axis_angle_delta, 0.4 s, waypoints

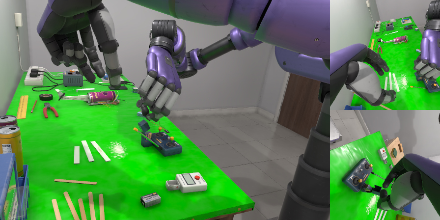R 651 -236 115, 48 1 -88, -12 99 -5, 0, tips 29 64 196, 31 98 199, 11 76 129, -17 70 116, -38 69 104. L 819 -111 289, -35 -9 -93, -33 94 3, 73, tips 27 -32 217, 41 -131 219, 11 -132 219, -17 -71 115, -37 -68 104. Camera 935 549 443, -39 -86 -33, -92 38 10

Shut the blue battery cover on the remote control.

right position: 4.5 0.7 -1.5; rotation: 0.09 -1.00 -0.02 7.1; thumb: 0.0 0.3 -0.1; index: 0.0 -0.2 -0.1; middle: 0.0 0.0 0.0; ring: 0.0 0.0 0.0; little: 0.0 0.0 0.0
left position: 0.0 0.0 0.0; rotation: 0.62 0.55 -0.56 0.1; gripper: 7.3; thumb: 0.0 0.0 0.0; index: 0.0 0.0 0.0; middle: 0.0 0.1 0.0; ring: 0.0 0.0 0.0; little: 0.1 0.0 0.0
